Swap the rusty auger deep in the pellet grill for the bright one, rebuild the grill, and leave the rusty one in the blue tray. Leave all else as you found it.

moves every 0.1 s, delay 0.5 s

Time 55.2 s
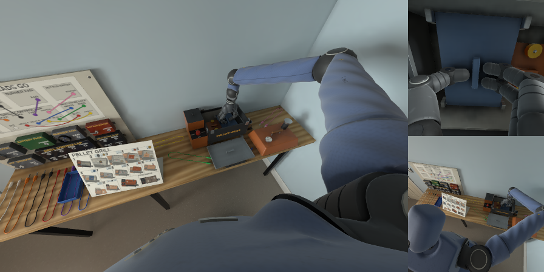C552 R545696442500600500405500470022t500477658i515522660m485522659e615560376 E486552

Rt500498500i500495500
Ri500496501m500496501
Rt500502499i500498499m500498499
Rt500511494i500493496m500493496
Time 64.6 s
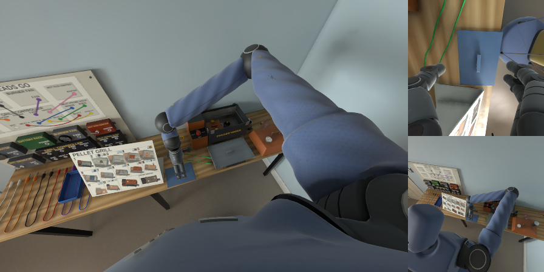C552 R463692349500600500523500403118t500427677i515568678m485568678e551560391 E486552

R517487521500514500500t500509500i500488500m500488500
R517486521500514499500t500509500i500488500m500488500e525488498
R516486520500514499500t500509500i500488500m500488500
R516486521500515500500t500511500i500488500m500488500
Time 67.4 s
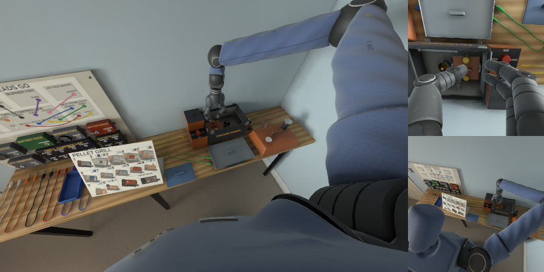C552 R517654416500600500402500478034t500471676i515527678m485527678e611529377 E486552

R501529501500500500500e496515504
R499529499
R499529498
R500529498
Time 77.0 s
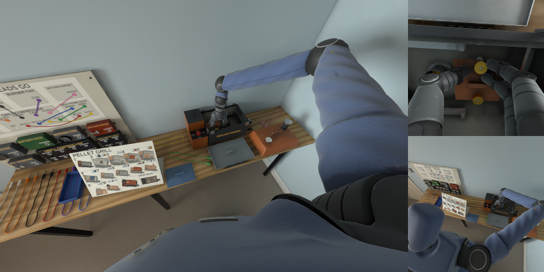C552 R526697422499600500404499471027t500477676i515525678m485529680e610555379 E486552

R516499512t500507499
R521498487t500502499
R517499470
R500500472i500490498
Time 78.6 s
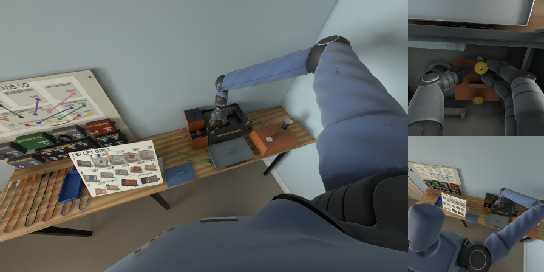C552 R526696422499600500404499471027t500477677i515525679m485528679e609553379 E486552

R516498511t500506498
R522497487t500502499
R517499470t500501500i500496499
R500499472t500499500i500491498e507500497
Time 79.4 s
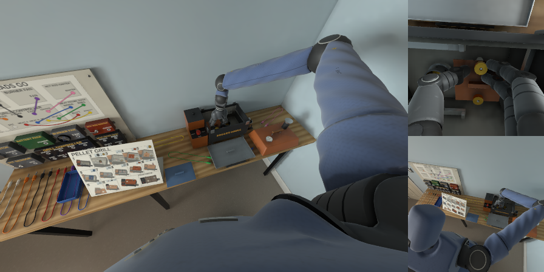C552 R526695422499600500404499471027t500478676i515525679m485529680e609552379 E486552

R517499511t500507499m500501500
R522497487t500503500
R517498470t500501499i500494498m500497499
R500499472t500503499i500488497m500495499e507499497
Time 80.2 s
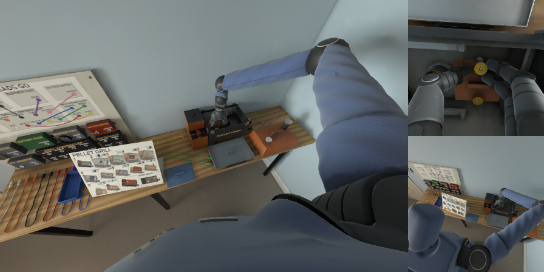C552 R526697422499600500404499471027t500477676i515524679m485529679e609554379 E486552

R514498509t500506499m500501500
R515498490
R508498480t500501500
R500499487i500494498
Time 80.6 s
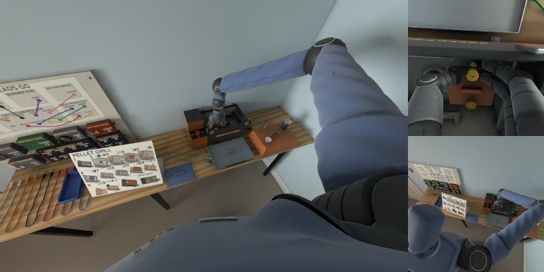C552 R520697425500600500404500471027t500471678i515521678m485521678e602554382 E486552

R495499499t500504500i500494499
R495500502t500505500i500494500m500499500
R497499501
Rt500499500i500499500
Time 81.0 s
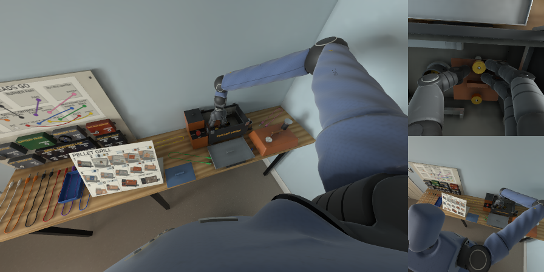C552 R525697423500600500404500471023t500477676i515524679m485522678e607554380 E486552

Rt500506497i500496498m500495498
Rt500513495i500492496m500491497
R499499499500498500500t500515494i500490496m500489496
R499498499500487500500t500513495i500492497m500493498
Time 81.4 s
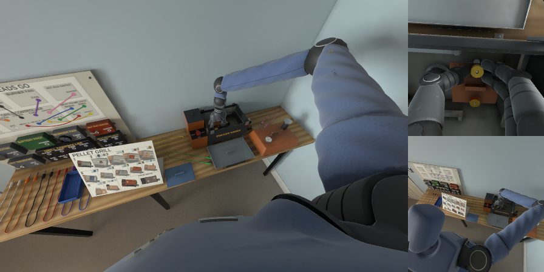C552 R523697423500600500404500471019t500479677i515518678m485522678e605554381 E486552

R499497499500478500500t500513495i500491497m500493498e495493503
R498495499500484500500t500515494i500489496m500491497
R499493498
R499494498500499501500
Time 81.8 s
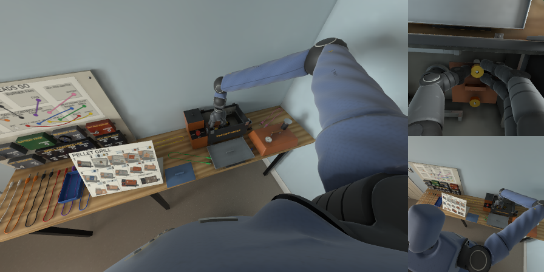C552 R523697423500600500405500470016t500480676i515517677m485519677e605554381 E486552

hold
hold
R498492499
R498485499
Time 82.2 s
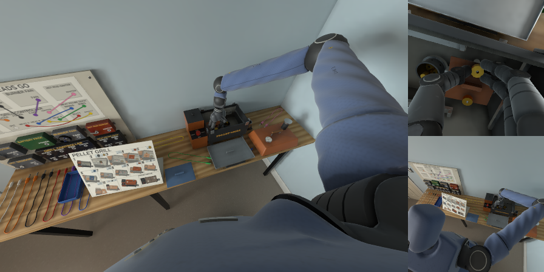C552 R523696423500600500413500450015t500481676i515517677m485519677e604551381 E486552

R499476498
R500469496
R502457492e508477495
R503450485500500499500e514470492
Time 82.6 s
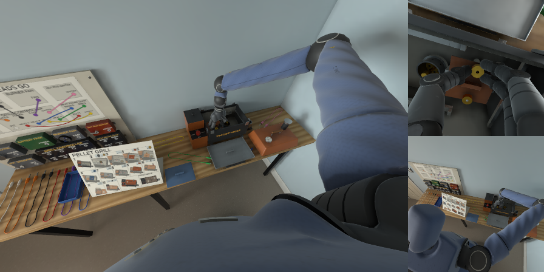C552 R523695423499600500413499450015t500481676i515517677m485519677e605550381 E486552

R504457469500503499500
R507471454500506499500
R508489445500508499500e524499488
R506504443499509500500e518506491
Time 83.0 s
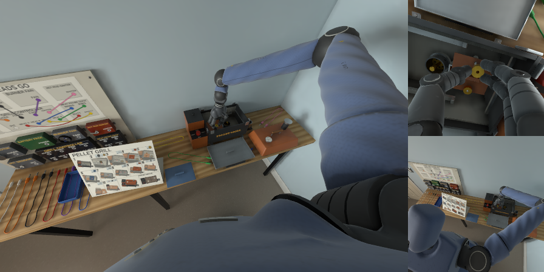C552 R523681422499600500413499450015t500481676i515517677m485519677e609543379 E486552

R500521452499511500500
R494535465499512499500
R493547480499507499500
R495553491
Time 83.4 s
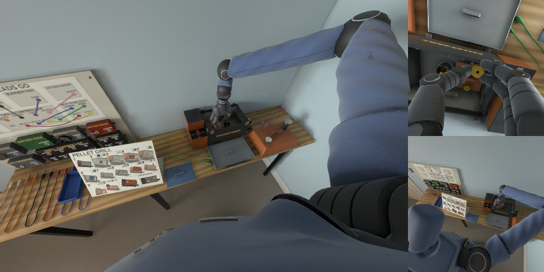C552 R526669408500600501411500455015t500481676i515517677m485519677e616536375 E486552

R499551496e492529505
R500544498500500501500e494524503
R500533499e497521501
R499524498
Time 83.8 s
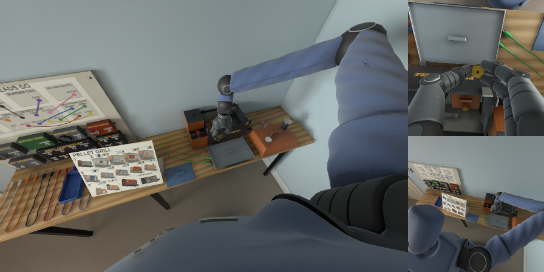C552 R525684390501600500405501470015t500481676i515517678m485519677e617546375 E486552

R499516498
R499511499
R500505499
hold
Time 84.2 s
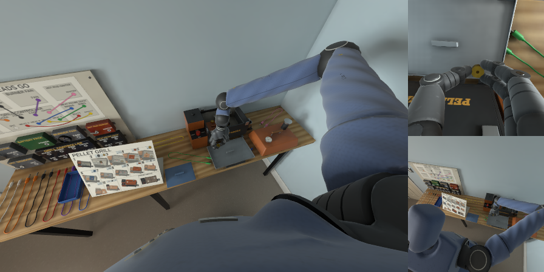C552 R525704389501600500404500470015t500481676i515517678m485519677e613557377 E486552

hold
hold
R499499499t500507498i500494498m500495499
Rt500500501i500499500m500499500
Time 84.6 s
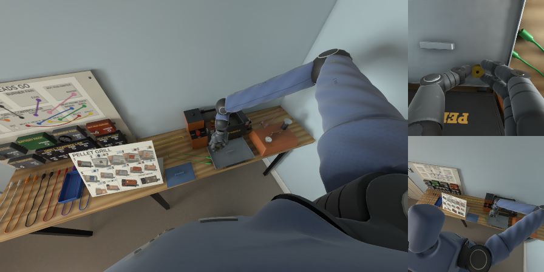C552 R525710389500600500405500470015t500481676i515517677m485519677e612562377 E486552

Rt500498500i500502500m500501500
Rt500498500i500503500m500503500
Rt500497499i500504500m500504500
Rt500497500i500504500m500504500
Ri500504500
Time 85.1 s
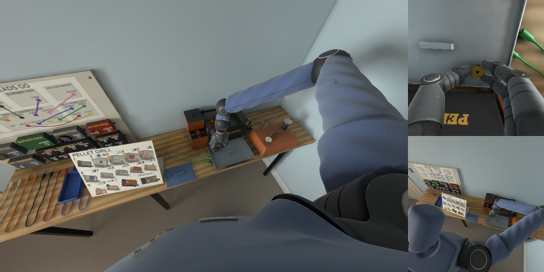C552 R525710389500600500405500470015t500481676i515518678m485519677e612562377 E486552

Rt500498500i500503500
Rt500498500
Rt500498500i500502500m500501500
R499488499t500496500i500503500m500503500
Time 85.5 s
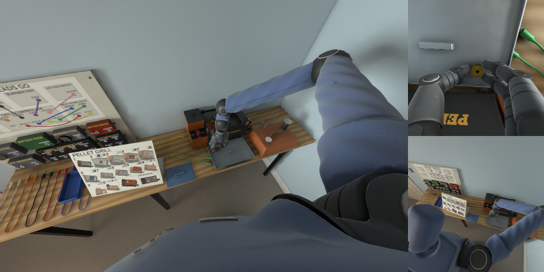C552 R525710389500600500405500470021t500478677i515520678m485522678e612562377 E486552

R500471499t500497500
R500455499e511474496
R499445498
R499441500e509465495
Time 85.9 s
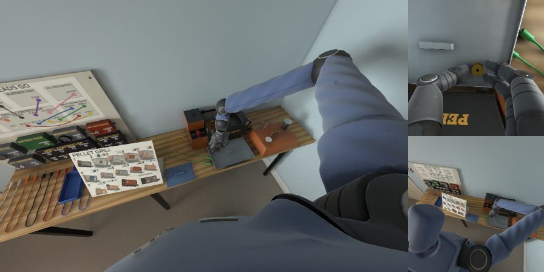C552 R525710389500600500405500470027t500474676i515524678m485524678e612562377 E486552

R499440503e509464494
R498444512500502499500
R496452525500504499500
R493470540499506499500
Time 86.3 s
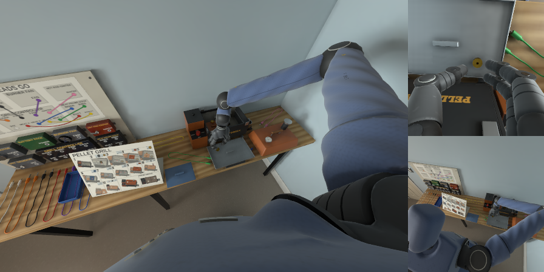C552 R525693389500600501405500470033t500471676i515527678m485527678e617552375 E486552

R490495550499507499500e481499510
R489512554500507500500e475506513
R490516555500508500500e475511513
R490516554501508500500e473514513
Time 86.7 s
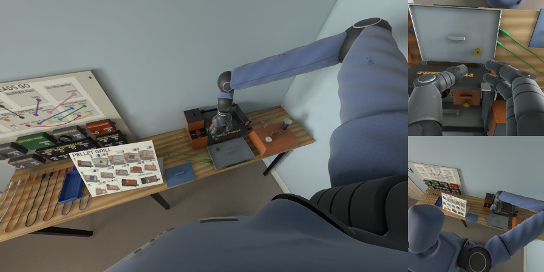C552 R524669395500600501404500473033t500471676i515527678m485527678e619538374 E486552

R491517553501508500500e468514514
R491519550501507500500e470517513
R492523543502506500500e472521511
R494527529502504500500e476523509
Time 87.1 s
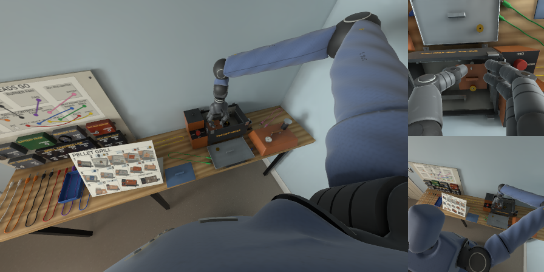C552 R521670415500600499402500482033t500471676i515527678m485527678e612538377 E486552

R497526516502502500500
R498518507
R499510500
hold
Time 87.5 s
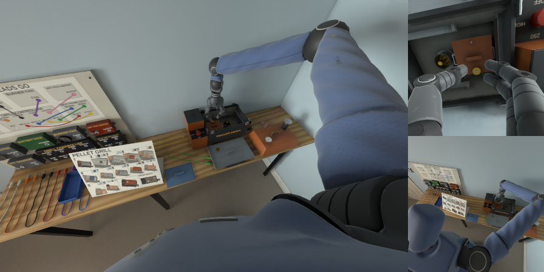C552 R517680440500600499400500495033t500471676i515527678m485527678e596545384 E486552

hold
hold
R500510498503500501500
R500519498506500502500
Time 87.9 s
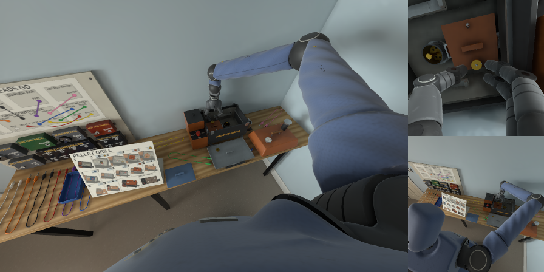C552 R517690445500600500400500496033t500471676i515527678m485527678e592552385 E486552

R500520498
R500514499t500504500i500496500m500497500
R499507499501500500500t500505500i500495500m500496500
R499501498
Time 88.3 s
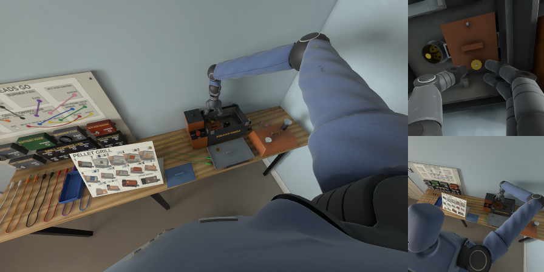C552 R517691445500600502400500496033t500471676i515527678m485527678e593553385 E486552

Rt500505500i500495500m500496500
Rt500505500i500495500m500496500
hold
Rt500499500i500495500m500496500
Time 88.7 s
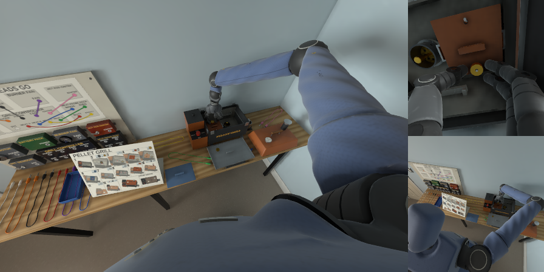C552 R517698445499600505400499496031t500473676i515526678m485526678e594557384 E486552

Ri500500501m500496500
hold
Ri500501500m500496500
Ri500499500m500501500
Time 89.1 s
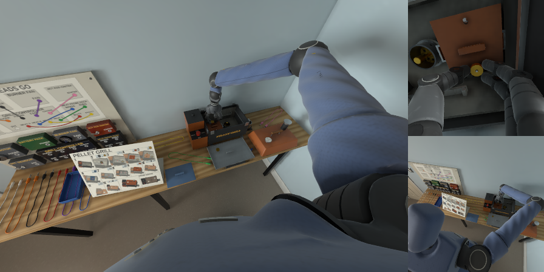C552 R517698445499600506400499496020t500478677i515520678m485521678e594557385 E486552

Rt500510497i500492498m500494498
Rt500519493i500485495m500487495
Rt500526489i500480492m500481492
R500499499500499500500t500524489
R499499499500492499500t500524489i500480492m500482493
R499499499501485499500e494495502
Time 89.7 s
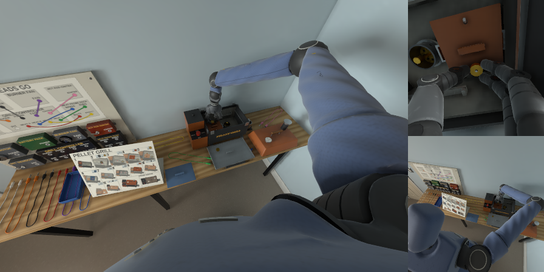C552 R517698445498600506400499496018t500477676i515518678m485518678e594557385 E486552

R499499499501478499500
R500499498501474498500
R500500498501474498500
R500500498501476499500t500518492i500485494m500486494
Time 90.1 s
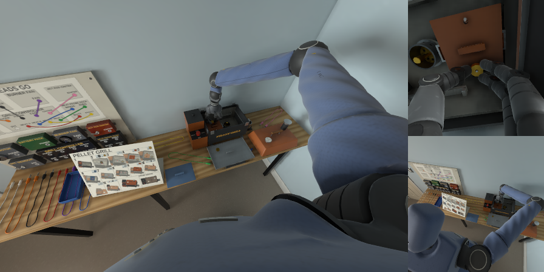C552 R517698445498600505400499491014t500480676i515517678m485516677e594557385 E486552

R500500498500485499500t500506498i500495499m500495499
Rt500499500i500501500m500501500
Rt500498500i500502500m500502500
R500500498501500500500i500502500
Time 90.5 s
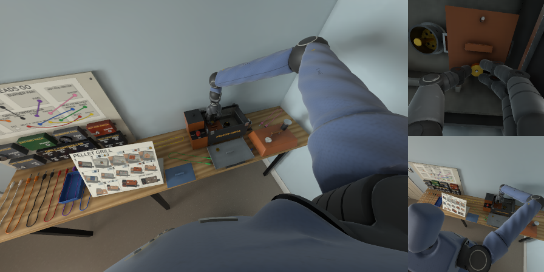C552 R517698445498600506410501457014t500480676i515516677m485516677e592553385 E486552

hold
R500499497500501500500e497500502
R497499489500505500500i500502501
R493498484500510500500
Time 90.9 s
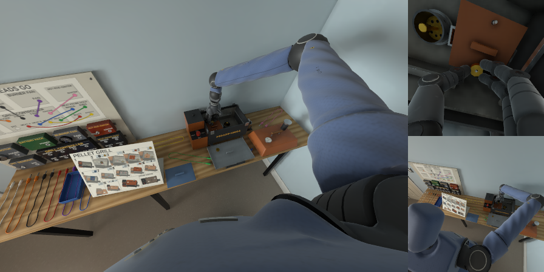C552 R517698445498600506416501445018t500477676i515518677m485518678e592552385 E486552

R489498502500513500500t500503499
R488498523500513501500t500506498i500502501
R499498525500512501500t500508498
R515499512500511501500t500508498
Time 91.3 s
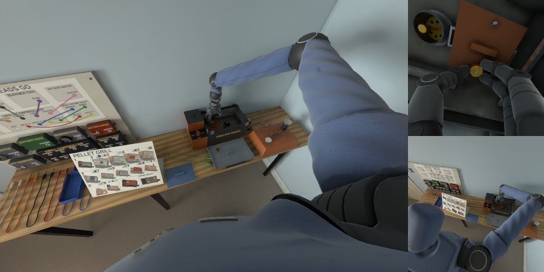C552 R516698443498600506415501448021t500475677i515518677m485518678e592551385 E486552

R521499488500507500500t500503500i500499500e520501494
R518500470t500501500i500493498e523499493
R501501471501501500500i500488497e510502498
R487502483t500499500i500492497e492505503
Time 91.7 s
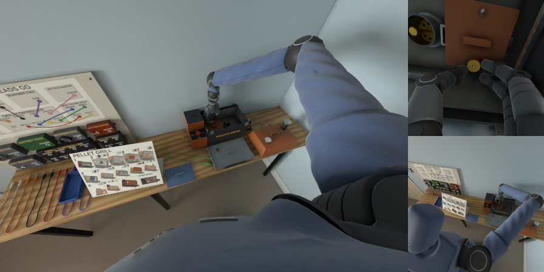C552 R513698448498600506407501462021t500475676i515519678m485518677e589554386 E486552

R481499509i500498500m500492498e476505508
R484499527
R498498528t500505499i500502501m500499500
R514498512t500507498
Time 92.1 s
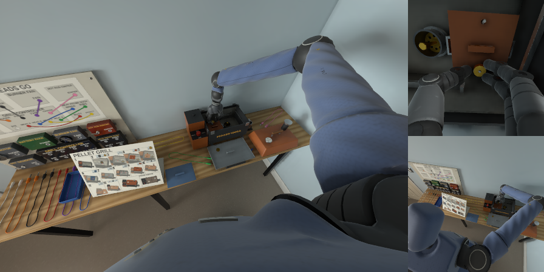C552 R519697441498600506404500471020t500480675i515520678m485525679e597553384 E486552

R521498488t500503500
R518500470t500501500i500493498e524498493
R502500471t500499500i500488497
R488501480t500499500i500492498
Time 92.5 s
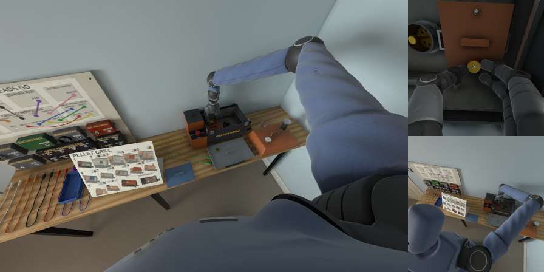C552 R514698449498600506404500471019t500477676i515520678m485518677e589555386 E486552

R486500491i500498500m500491497
R492499496m500496498
Ri500504501m500499499
Rt500503499i500505501m500501500
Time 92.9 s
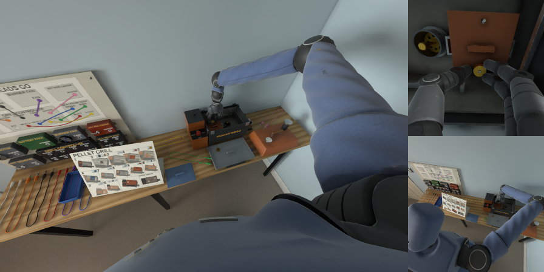C552 R519697442497600507404499471021t500480676i515520678m485525679e597553384 E486552

R497499500i500506502
R492499515t500504499
R490498530i500504501
R499498528t500509498
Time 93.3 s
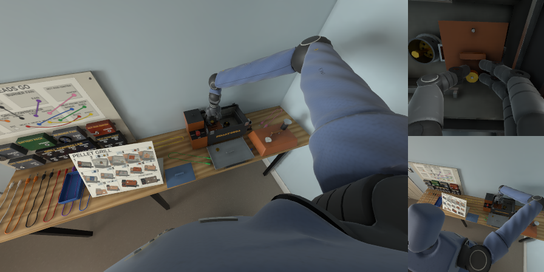C552 R515698440498600506404500471017t500477676i515515677m485517677e595554384 E486552

R513499512t500510498i500499500e503501500
R520498488t500503500i500499500m500501501e519496495
R517499469t500499500
R502500470t500497500i500490497
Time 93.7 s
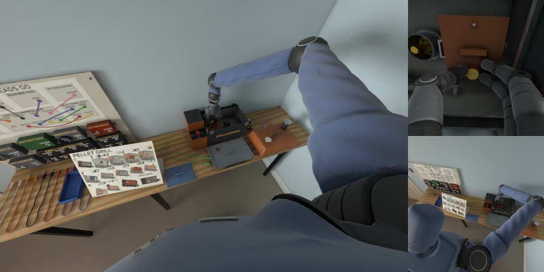C552 R514698447498600506404500471024t500473677i515520678m485518677e589555386 E486552

R487501483t500497500i500494498
R480500510i500498499m500493497
R484499528m500497498
R498498528t500505499m500499499
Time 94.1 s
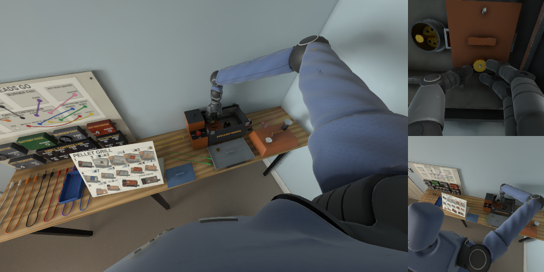C552 R519697444497600507404499471020t500482676i515524679m485524679e597553384 E486552

R514499512t500507499i500501501m500501501e503499499
R521498488m500501501
R518499470t500501500
R503500471t500499500i500490498
